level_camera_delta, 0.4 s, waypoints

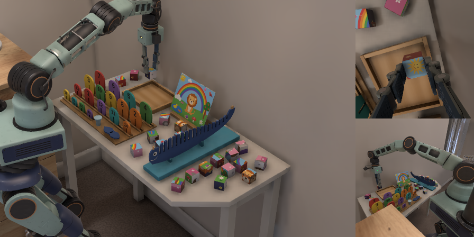R -101 1203 2209, -1 100 -2, 79 2 62, 35. Base. Camera 1312, 1 55 83, 100 -1 0

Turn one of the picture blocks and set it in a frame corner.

R501508505502497499490 B500500500
